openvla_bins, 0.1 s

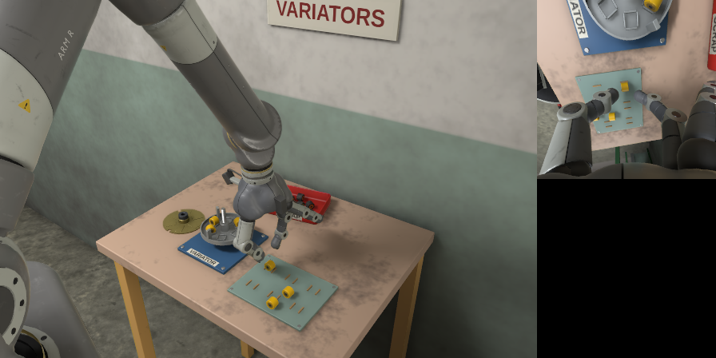R -1 140 950, 10 82 56, 72 -45 53, 25, tips 0 -25 176, 30 122 159, 0 23 178, -30 125 157. Camera 665, -3 -86 -50

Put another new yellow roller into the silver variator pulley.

129 134 131 128 129 129 41 128 128 128 128 128 128 128 128 128 128 128 128
